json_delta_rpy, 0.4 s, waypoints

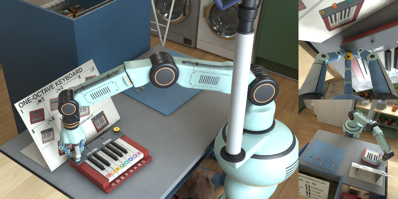R 406 563 67, 0 0 -100, -75 -66 -1, 19, tips 0 -16 146, 16 10 147, -16 9 147. Base. Camera -574 1156 1140, 57 -58 -59, -71 -71 1

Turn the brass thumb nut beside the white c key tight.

{"arm": {"rotation": {"roll": 0.2, "pitch": -0.1, "yaw": -43.6}, "grip": 0.03, "thumb": {"thumb_x": 0.0, "thumb_y": 12.9, "thumb_z": -6.5}, "index": {"index_x": -18.7, "index_y": -10.6, "index_z": -10.9}, "middle": {"middle_x": 17.8, "middle_y": -9.9, "middle_z": -10.0}}, "base": {"forward": 0.0, "left": -0.2, "turn_left": 0.0}}
